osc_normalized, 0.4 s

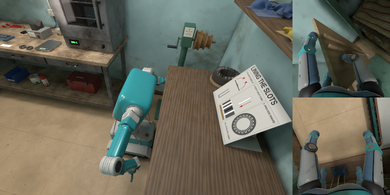R 103 -470 358, -25 1 -97, 86 45 -22, 126, tips 0 -73 123, 72 0 123, 0 72 123, -72 0 123. L 604 405 572, 79 -3 -61, -11 -99 -9, 3, tips 0 5 122, 75 0 122, 0 -12 122, -87 0 116. Base. Camera 271 -837 1605, -11 70 -71, 98 19 3

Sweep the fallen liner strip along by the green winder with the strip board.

[0.000, 0.000, 0.000, 0.000, 0.000, 0.000, -1.00, 0.000, 0.000, 0.000, 0.000, 0.000, 0.000, 0.000, 0.000, 0.000, 0.000, 0.000, 0.000, -0.049, 0.003, 0.025, 0.000, 0.000, 0.000, 1.00, 0.000, 0.000, 0.000, 0.000, 0.000, 0.000, 0.000, 0.000, 0.000, 0.000, 0.000, 0.000, 0.000, 0.000, 0.000]
